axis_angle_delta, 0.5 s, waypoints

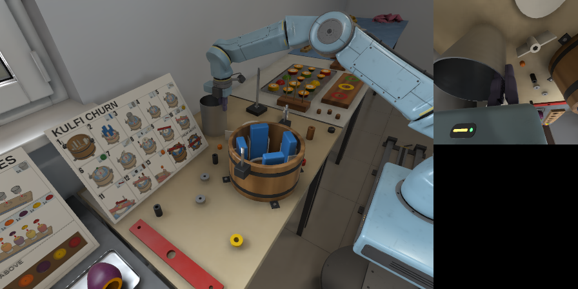R 727 31 125, 0 1 -100, -100 -1 0, 4. Base. Camera 241 643 564, 52 -59 -62, -78 -62 -6

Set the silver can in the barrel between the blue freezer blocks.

position: -6.3 3.7 12.5; rotation: -0.04 -0.99 -0.14 0.3; gripper: 0.0
base: 0.0 0.0 0.0
